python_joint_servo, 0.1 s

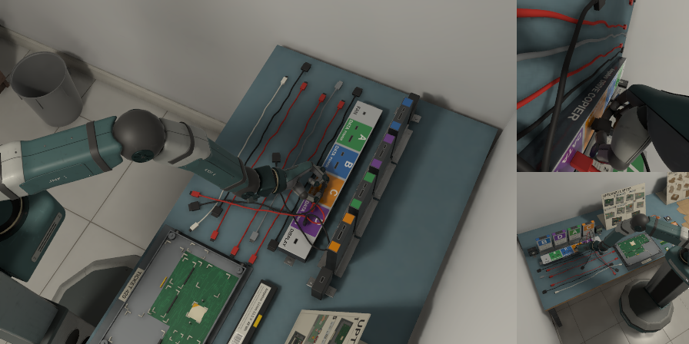R joints 53 78 79 -40 -70, 469 -582 47, -8 -83 -55, 100 -7 -3, 9, tips 14 31 106, 18 64 108, 6 45 63. Torso joints 768. Base. Camera -138 -755 1431, 39 23 -89, 38 -92 -7
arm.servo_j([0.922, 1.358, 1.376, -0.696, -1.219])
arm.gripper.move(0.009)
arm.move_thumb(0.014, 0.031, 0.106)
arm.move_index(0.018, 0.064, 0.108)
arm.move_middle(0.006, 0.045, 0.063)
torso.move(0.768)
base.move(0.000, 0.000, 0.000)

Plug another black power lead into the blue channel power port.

arm.servo_j([0.920, 1.360, 1.376, -0.697, -1.219])
arm.gripper.move(0.000)
arm.move_thumb(0.016, 0.037, 0.104)
arm.move_index(0.019, 0.058, 0.105)
